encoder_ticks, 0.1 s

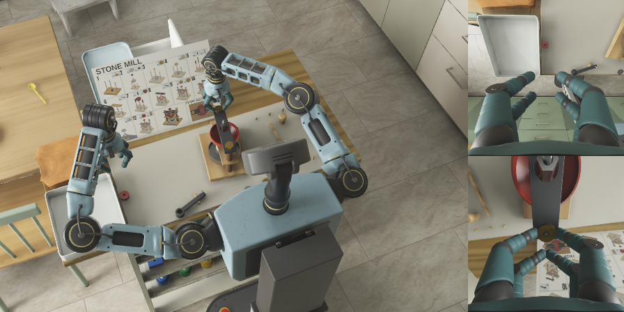R joints 113 -1 -121 47 -52 85 137, 580 -32 188, 0 0 -100, 12 99 0, 20, tips 18 -17 131, 19 19 130, -19 5 126, -19 -5 126. L joints 122 73 -91 103 -72 116 -55, 403 360 300, 0 -1 -100, 0 -100 1, 31, tips 19 23 131, 19 -24 131, -19 -24 131, -19 24 131. Torso joints 715. Base. Camera -532 362 1649, 51 -21 -83, -37 -93 1
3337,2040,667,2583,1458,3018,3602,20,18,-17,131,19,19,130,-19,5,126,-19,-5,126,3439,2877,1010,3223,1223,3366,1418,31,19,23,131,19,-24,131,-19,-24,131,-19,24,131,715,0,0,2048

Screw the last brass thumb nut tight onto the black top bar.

3355,2056,646,2614,1481,3001,3822,6,19,3,122,18,-13,114,-19,-11,116,-19,11,116,3439,2878,1010,3223,1223,3366,1417,32,19,24,131,19,-24,131,-19,-24,131,-19,24,131,715,0,0,2048
